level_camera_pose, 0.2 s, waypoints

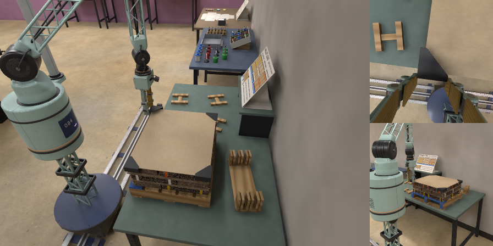R -248 797 1147, 0 100 0, -18 0 -98, 71. Base. Camera 1055, -2 63 78, 100 3 0
R438699537500600500482500402071 B500500500

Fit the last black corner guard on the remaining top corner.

R439701535500600500482500402062
